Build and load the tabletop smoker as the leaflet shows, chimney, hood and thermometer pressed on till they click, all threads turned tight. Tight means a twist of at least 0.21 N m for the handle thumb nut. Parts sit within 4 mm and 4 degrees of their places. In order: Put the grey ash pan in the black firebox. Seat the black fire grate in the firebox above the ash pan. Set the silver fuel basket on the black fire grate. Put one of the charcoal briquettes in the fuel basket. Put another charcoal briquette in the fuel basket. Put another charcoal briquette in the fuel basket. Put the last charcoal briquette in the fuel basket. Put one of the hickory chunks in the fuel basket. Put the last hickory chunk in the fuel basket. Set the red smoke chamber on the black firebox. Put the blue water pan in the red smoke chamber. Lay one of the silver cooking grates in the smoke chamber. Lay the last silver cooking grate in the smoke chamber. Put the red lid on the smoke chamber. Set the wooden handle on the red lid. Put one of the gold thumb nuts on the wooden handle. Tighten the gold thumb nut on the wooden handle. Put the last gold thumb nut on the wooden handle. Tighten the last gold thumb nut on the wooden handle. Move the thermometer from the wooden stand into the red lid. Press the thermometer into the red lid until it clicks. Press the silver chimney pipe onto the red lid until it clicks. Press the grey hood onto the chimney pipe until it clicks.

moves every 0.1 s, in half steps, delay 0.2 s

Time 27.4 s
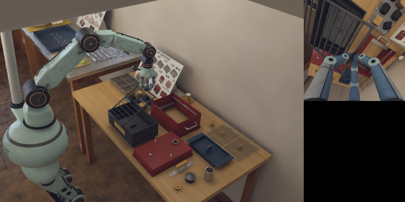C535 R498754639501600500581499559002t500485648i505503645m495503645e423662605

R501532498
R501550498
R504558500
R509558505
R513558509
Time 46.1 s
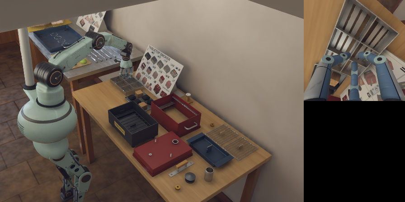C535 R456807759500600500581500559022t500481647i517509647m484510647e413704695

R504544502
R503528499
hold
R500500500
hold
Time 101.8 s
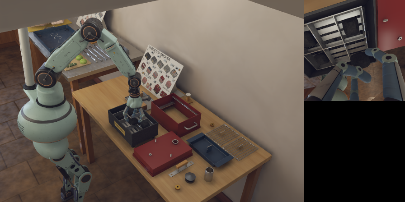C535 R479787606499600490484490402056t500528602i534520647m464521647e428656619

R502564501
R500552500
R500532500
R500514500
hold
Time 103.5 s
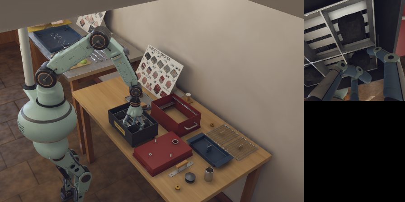C535 R479802606497599488484488402061t500528602i538522647m462522647e436665620

Ri499502501m499500500
R500502500i498501501
Ri498501500
R500498500i499500499
R500478500i501499499
R502456505500498500500m499501500
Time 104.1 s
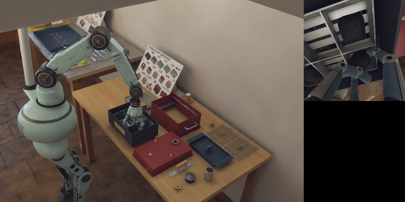C535 R479801606497599488484488402059t500528602i535522647m463521647e436665620

R504438531502490501500
R506434565504482502500m499501499
R510454600505472503500
R511482624505464503500
R514496635506462501500m499500500
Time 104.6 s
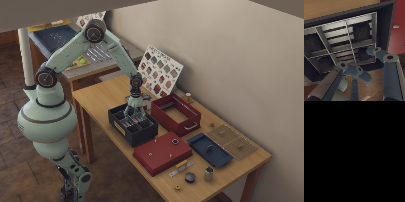C535 R480788619498599490496490401061t500528602i537522647m462522647e428657626

R516496636508462502500
R513496632508462502500
R512498634509460500500
R513498636507460499500
R515502633507462499500
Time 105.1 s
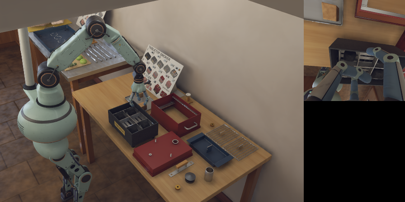C535 R484786656499600495533495406061t500528602i537521647m461522647e427660643

R515526621507466499500
R510554600507472499500
R506568565504480500500
R504564527
R503542506
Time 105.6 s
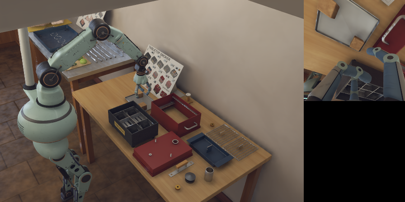C535 R486795685500600499558499419061t500528602i537521647m461522647e431672657

hold
R501502498501500498500
hold
R500504500
R500520500503502499500
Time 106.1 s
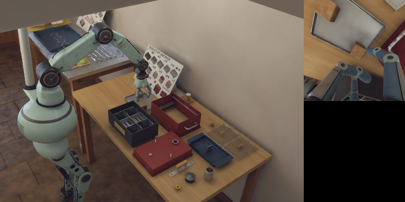C535 R486801686500600499559499419061t500528602i537521647m461522647e432675659

R501540498503506499500
R503554499
R502556501
R500544500
R500528500
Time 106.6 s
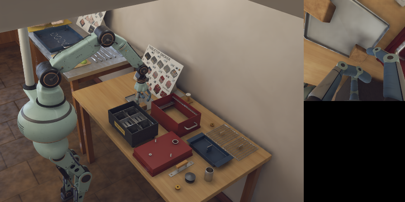C535 R487811686500600500557500418061t500528602i537521647m461522647e436683660

R500514500
hold
hold
hold
Ri495497500m505497501
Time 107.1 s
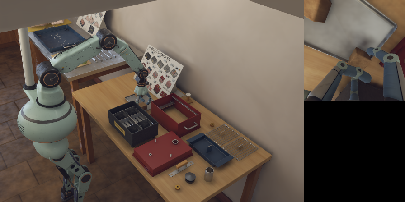C535 R487815686501600501557500418061t500528602i537521647m461522647e437685661

hold
Ri495497500m505497500
Ri495497500m506497500
Ri495497500m506497500
Ri495497500m505497500
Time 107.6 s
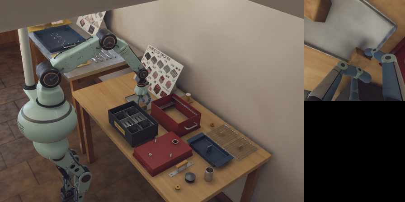C535 R487815686501600501557500418052t500528602i532518647m467519647e437685660

Ri495497499m506497499
Ri494497499m507497499
Ri493497498m508497498
Ri492498498m508498498
Ri491499498m509499498
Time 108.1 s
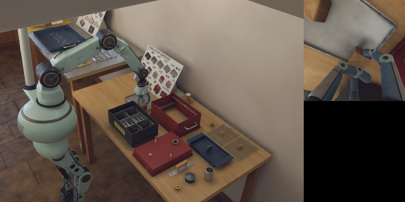C535 R487815686501600501557500418046t500528602i529515647m471516647e437685660

Ri490500498
R500498500i490501498m510500498
R500484500
R500464500
R500432496500504500500
R500404491500508500500
R499388477499518502500
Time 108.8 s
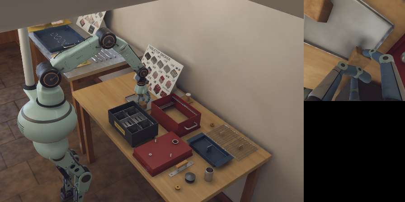C535 R487810686501600501556500417047t500528602i528516647m471517648e434679659

R499388463499530502500
R501408448499542502500
R499434434499552502500
R500462428499558502500
R502480428499558502500
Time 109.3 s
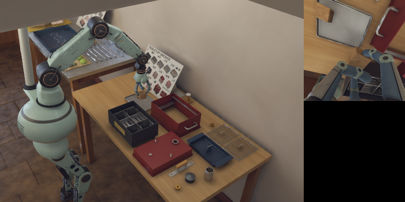C535 R487783676501600501532500405047t500528602i528516647m471517648e426661649

R502490428499558502500
R500492428499558502500
R500492428497560501500
R500492428498558499500
R500492428500558500500
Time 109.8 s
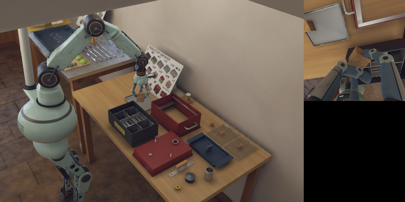C535 R487778656500600501478501402047t500528602i528516647m471517648e425656639

R500492428499558502500
R501492430497556501500
R500496432498554499500
R500514450500540500500
R501530469500526500500
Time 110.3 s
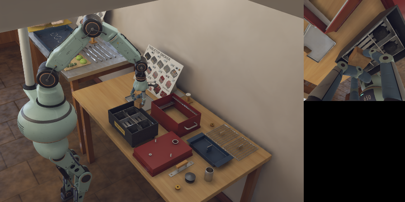C535 R488776637500600500431500428047t500528602i528516647m471517648e424653630

R500524487497512501500
hold
hold
hold
R498526499500498496500
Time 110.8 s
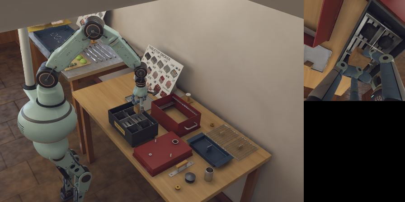C535 R488780631500600500419500441047t500528602i528516647m471517648e427655629

R496552498501498494500
R498566499
R501568498
R500554500
R498534499
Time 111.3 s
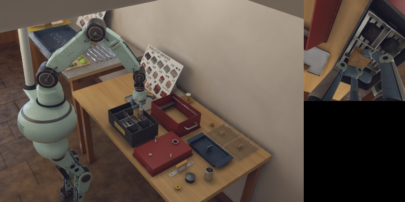C535 R487791631502600500420502440047t500528602i528516647m471517648e432662629

R500514500
hold
hold
hold
Ri504503500m498501500
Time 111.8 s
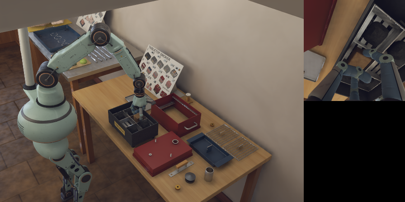C535 R487798631503600500420502440047t500528602i528516647m471517648e435665629

Ri505503500m496502500
Rm495503500
Ri504502500m497502500
Ri501500500m500500499
Ri500499499
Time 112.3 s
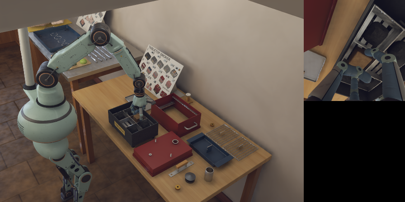C535 R487798631503600500420502440053t500528602i533519647m467519647e435665629

Ri499499500m502499500
Rm501500500
hold
Rm499500500
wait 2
R500480500i501501499
R498456504500498500500
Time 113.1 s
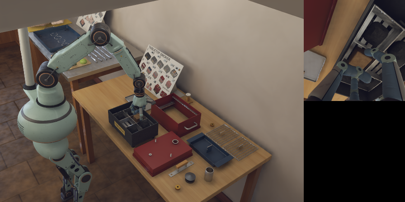C535 R487798631503600500420502440052t500528602i532518647m468518647e435665629

R496428520500490500500
R497416544500480500500
R493444580499464502500
R492486613497448501500
R492512630497442501500
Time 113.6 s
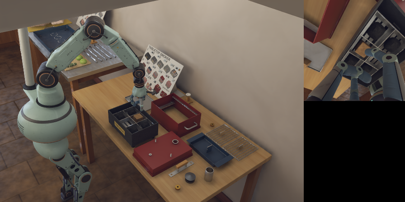C535 R486782640503600500430502428053t500528602i533519646m467518647e426655633

R491522631499442502500
R489526630501440503500
R488528629501440503500
R490528629499442502500
R490528629500444500500
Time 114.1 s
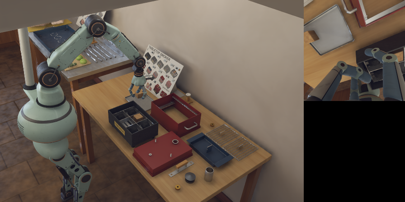C535 R483787676502600499479500402053t500528602i533519646m467518647e426662651

R489528630502442501500
R491526627502442501500
R490526624502444501500
R491528618502448501500
R493534589502460501500
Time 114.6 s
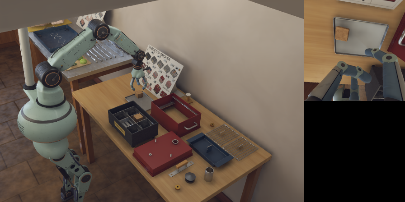C535 R480794710501600499532498405053t500528602i533519646m467518647e426677670

R497536553502476501500
R499524522502488501500
hold
hold
hold
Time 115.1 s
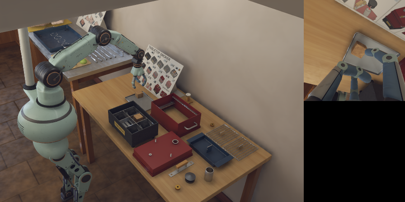C535 R479801724500600499552499415053t500528602i533519646m467518647e426688678

Ri504502500m496503499
R500500500
Rm496503500
hold
hold
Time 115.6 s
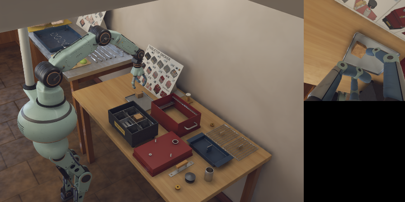C535 R479801724500600499552499414058t500528602i536521646m464521646e426687678

hold
hold
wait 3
R503520499
R504540500501500498500
R504552500
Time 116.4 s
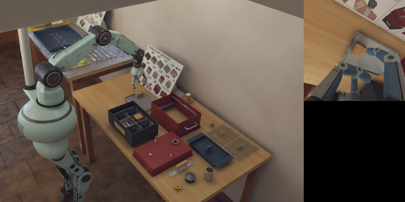C535 R479802724500600499552499414059t500528602i537521646m463521647e426689678

R502550501
R500542500
R500528500
R500514500
hold
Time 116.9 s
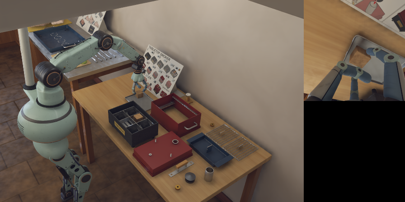C535 R479814724501600500552499414059t500528602i537521646m463521647e428697679

hold
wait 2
Ri496498501m505497500
hold
Rm505497500
Ri495497500m505497500
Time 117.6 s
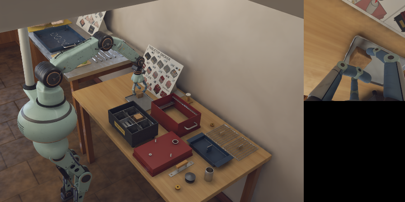C535 R479815724501600500552499414057t500528602i535520647m465520647e428697679

Ri495497500m505497500
Ri495497500m505497500
Ri495497500m505497500
Ri494497499m506497499
Ri493497499m507498499
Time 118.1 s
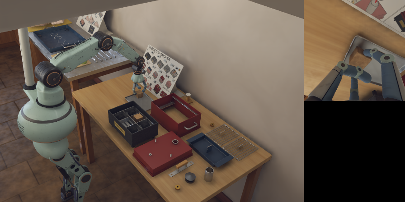C535 R479815724501600500552499414048t500528602i530517648m471516647e428697679

Ri492498498m508498498
Ri491499498m509499498
Ri491500498m509500498
R500498500i490501498m510501498
R500484500
R500464500
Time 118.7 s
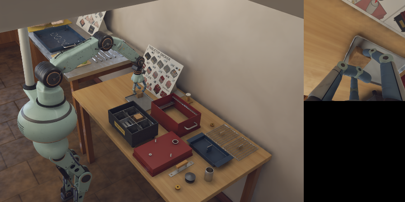C535 R479814724501600500552499414047t500528602i529516648m472516647e428697679

R500434496500502500500
R499408486500506500500
R497394467500514500500
R495396445499522502500
R493410419499532502500
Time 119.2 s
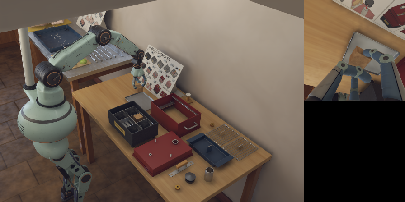C535 R479796721501600500547500412047t500528602i529517648m472517648e425681675

R491430398499540502500
R489458385499546502500
R490476379497550501500
R489486372497552501500
R489492372499552502500
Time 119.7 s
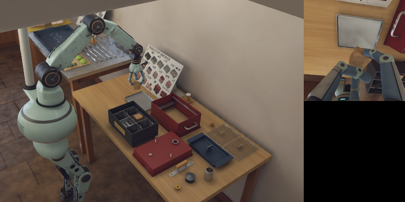C535 R477779694501600500512500401047t500528602i529517648m472517648e420660658

R488494374500552500500
R487494375498550499500
R488492374497552501500
R489492376499550502500
R488494374499550502500
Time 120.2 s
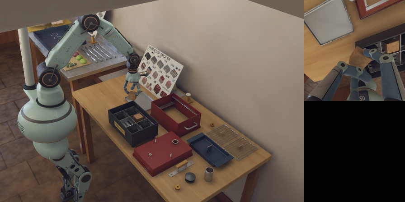C535 R474777659501600500464501407047t500528602i529517648m472517648e418650641

R489494372497552501500
R490492374497552501500
R490496383497548501500
R492516414498534499500
R496532448498520499500
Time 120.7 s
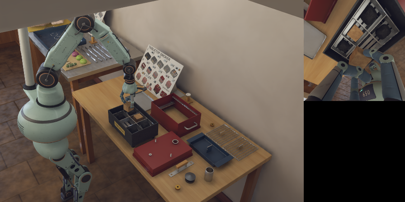C535 R471776626500600500425500434047t500528602i529517648m472517648e416646626

R500526479
R500510496
R500500500
hold
R500504500
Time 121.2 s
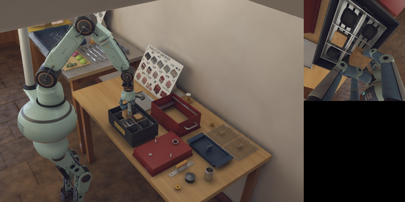C535 R471780619501600500420500441047t500528602i529517648m472517648e419648623

R499526502499498497500
R498550504498496495500
R498568504
R500572500
R500556500
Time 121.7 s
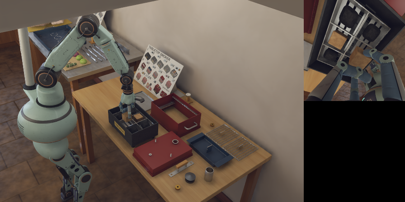C535 R471790619503600499421502439047t500528602i529517648m472517648e424652623

R500536500
R500514500
hold
hold
Ri504503500m496503500
